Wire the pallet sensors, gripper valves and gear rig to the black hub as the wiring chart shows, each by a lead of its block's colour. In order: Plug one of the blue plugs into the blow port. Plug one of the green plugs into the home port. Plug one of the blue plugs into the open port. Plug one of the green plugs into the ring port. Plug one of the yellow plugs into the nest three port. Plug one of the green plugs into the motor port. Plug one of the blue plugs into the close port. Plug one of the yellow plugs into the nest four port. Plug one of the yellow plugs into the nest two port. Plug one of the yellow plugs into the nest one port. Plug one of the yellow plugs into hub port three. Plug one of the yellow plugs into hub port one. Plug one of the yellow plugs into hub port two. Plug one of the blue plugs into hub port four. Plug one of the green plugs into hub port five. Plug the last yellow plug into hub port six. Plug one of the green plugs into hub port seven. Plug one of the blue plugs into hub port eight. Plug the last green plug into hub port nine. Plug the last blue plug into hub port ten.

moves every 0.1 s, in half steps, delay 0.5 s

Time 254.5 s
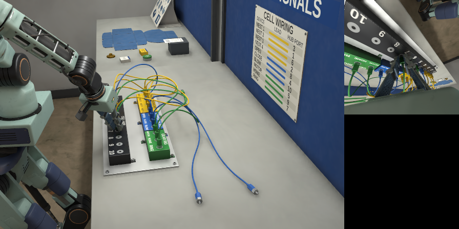C527 R445651538518586547406501534015e370533484

hold
R499488494
R494470485
R489448470
R484430459
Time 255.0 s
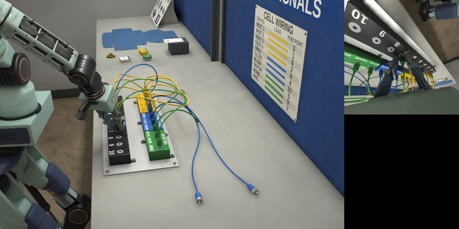C527 R445651538518586547406501534027e370533484

R482414451498500499500
R479402445495498497513
R485398438488496494500
R499398433479492490500
R532420433473490488500
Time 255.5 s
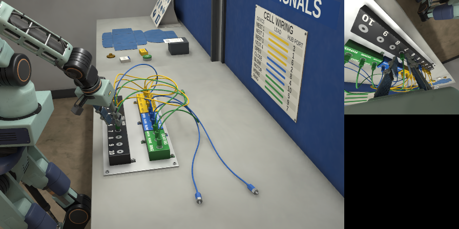C527 R443640532518586547406501534027e359530487

R572448432468488485500e537478526
R602480437462486486500
R613504447458486485500
R617514454456486486500
R613516457454484486500
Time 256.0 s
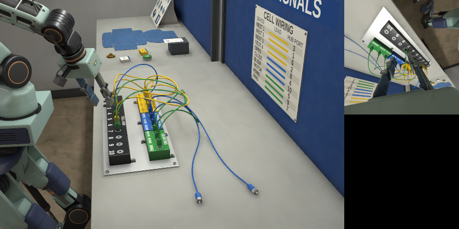C527 R445613514525591532405516527040e342525499

R609514458452484487500e589490528
R600512460454486488500e583498520
R598512463455488490500e584504517
R600512462453488493500e590514514
R602512462452488495500e594524507
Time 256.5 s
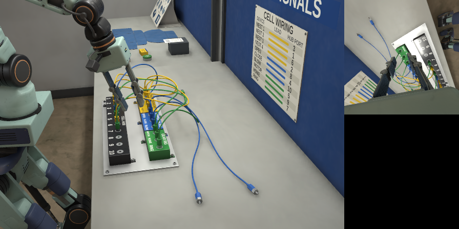C527 R471614501531595503405531506040e366519506

R607514458450488497500e603534502
R613514457449488500500e612546505
R618520458447488502500e619562507
R616530458449490502500e620574511
R606548461451492503500e615586516
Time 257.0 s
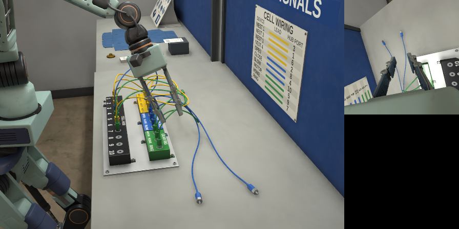C527 R501618490539586466408533478040e391523508

R596568463454492505500
R581586471460494505500
R564592477466496504500
R548586485474496504500
R535576490484496502500e546578512
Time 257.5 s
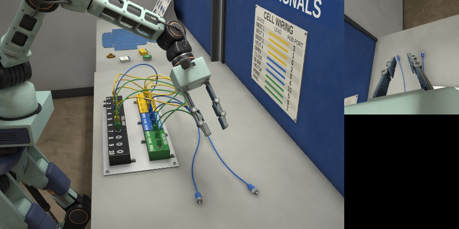C527 R528625479539567438410516460040e422540509

R519550493492498500500
R507526496
hold
hold
hold
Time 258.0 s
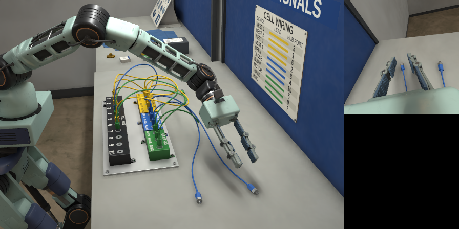C527 R544647474538551423410500456040e443566515

hold
hold
R508522498500500500487
R512542497
R512554499
R506550501
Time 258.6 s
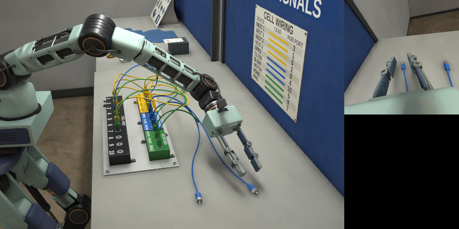C527 R545650473539550422411500455040e444569515

R502540500
R500528498
R500514500
hold
R500504502
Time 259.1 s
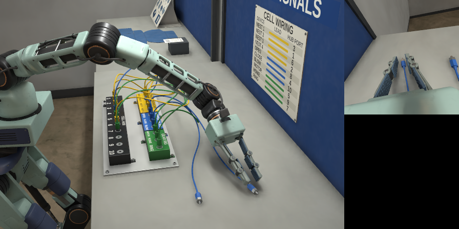C527 R547660473539550422411500455027e447577517

R500504502502498500474
hold
hold
R500504500
hold
hold
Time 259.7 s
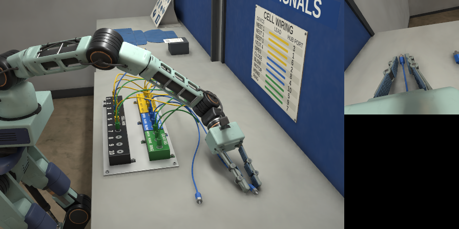C527 R547663472539549422411500455026e448579517

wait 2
R498482500e496490491
R495458503
R487426505502500500500
R476408512508502498500
R465396518518502498500e448402481
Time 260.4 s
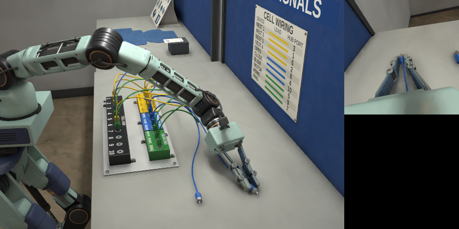C527 R547663473540549423411500455015e448579517

R456388523528504496500e430394471
R452386524536504494500e419396472
R451388526539506493500e412406473
R443394530544508494500e408418476
R433402536548510495500e402424478
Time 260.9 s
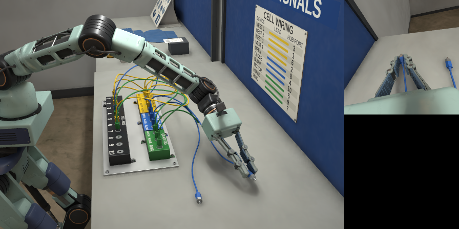C527 R543647475540552425411503455015e440561514

R416428544551510496500e399432481
R401454552553512498500e394440484
R390476557556514501500e392450486
R385490560556514503500e396460487
R385500560555514508500e402472486
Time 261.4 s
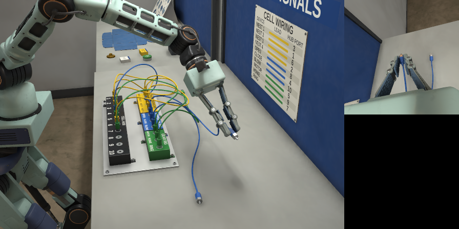C527 R529618482541573445410524464015e415536507

R384500558556516510500e408482485
R385500560556516511500e410490482
R383500560555516514500e413498477
R384498558551516517500e418506474
R386498558547514518500e417512472
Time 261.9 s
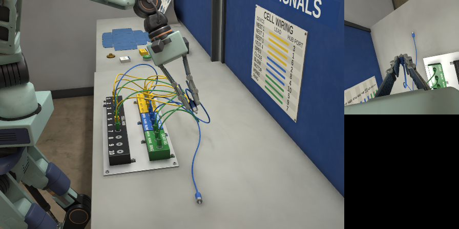C527 R501609496539590480408537489015e387523505

R384500558543512519500
R386508558539512518500
R391528552537510518500
R404552545532508515500
R437586527523504511500
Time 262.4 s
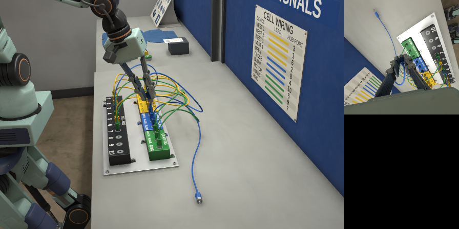C527 R470609512529594519405525519015e362521501

R470610511512502507500
R499608502
R511594502
R519564502
R523540503
